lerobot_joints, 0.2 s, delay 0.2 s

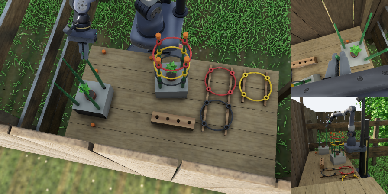R joints 40 3 96 30 54 127, 442 -199 1130, 62 1 -79, 3 -100 0, 6. Torso joints 469. Base. Camera 898 245 2087, -31 -14 -94, -20 98 -8
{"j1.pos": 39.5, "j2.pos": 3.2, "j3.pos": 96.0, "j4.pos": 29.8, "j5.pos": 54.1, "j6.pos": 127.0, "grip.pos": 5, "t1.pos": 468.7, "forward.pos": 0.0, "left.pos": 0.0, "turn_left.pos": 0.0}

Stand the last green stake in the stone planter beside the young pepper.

{"j1.pos": 38.9, "j2.pos": 3.6, "j3.pos": 97.4, "j4.pos": 30.2, "j5.pos": 52.2, "j6.pos": 126.5, "grip.pos": 0, "t1.pos": 468.7, "forward.pos": 0.0, "left.pos": -0.1, "turn_left.pos": 0.0}
